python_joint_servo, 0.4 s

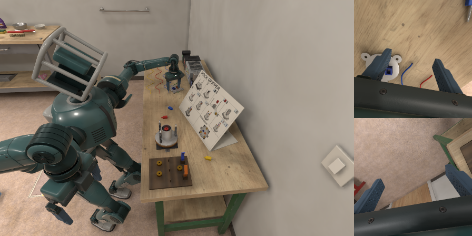R joints 6 131 22 100 -43 105 -157, 317 -361 333, 0 0 -100, 0 100 0, 110. L joints 111 107 -95 97 -94 106 -55, 264 602 84, 0 0 -100, -70 -71 0, 74. Torso joints 246. Base. Camera 606 -522 820, -20 73 -66, 96 29 3
right.servo_j([0.097, 2.281, 0.388, 1.746, -0.755, 1.831, -2.743])
right.gripper.move(0.110)
left.servo_j([1.937, 1.869, -1.664, 1.696, -1.646, 1.842, -0.958])
left.gripper.move(0.074)
torso.move(0.246)
base.move(0.000, 0.000, 0.000)

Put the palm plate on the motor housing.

right.servo_j([0.098, 2.278, 0.386, 1.751, -0.757, 1.827, -2.741])
left.servo_j([1.913, 1.802, -1.681, 1.305, -1.710, 1.763, -1.160])
torso.move(0.248)
